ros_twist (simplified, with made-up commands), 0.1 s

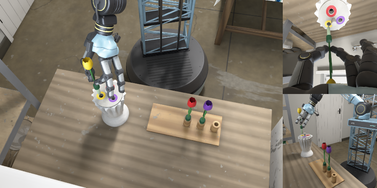R 600 -386 336, 46 -36 -82, 68 73 6, 2, tips 0 -15 175, 30 100 174, 0 10 178, -30 100 174. Camera 1119 -236 1152, -47 1 -88, 13 99 -6

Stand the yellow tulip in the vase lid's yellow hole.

twist: {linear: {x: 0.000, y: 0.012, z: -0.033}, angular: {x: 0.00, y: 0.00, z: 0.00}}
gripper: {position: 0.000}
thumb: {thumb_x: 0.000, thumb_y: 0.000, thumb_z: 0.000}
index: {index_x: 0.000, index_y: 0.000, index_z: 0.000}
middle: {middle_x: 0.000, middle_y: 0.000, middle_z: 0.000}
ring: {ring_x: 0.000, ring_y: 0.000, ring_z: 0.000}
